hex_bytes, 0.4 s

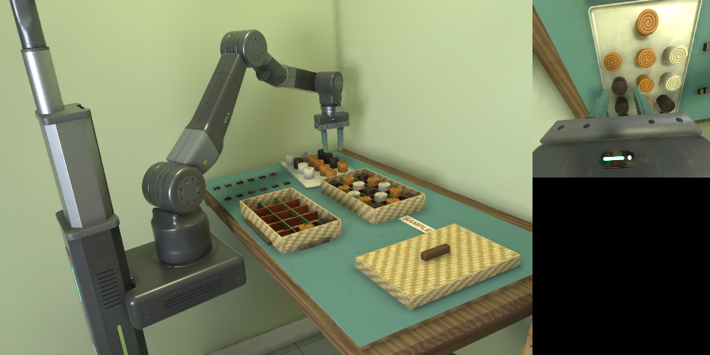R 186 467 1524, 0 100 -1, -97 -1 -25, 43. Base. Camera 554, -3 34 94, 100 10 0

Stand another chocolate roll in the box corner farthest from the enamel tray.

7BA7DB8F88008008009BE800800800
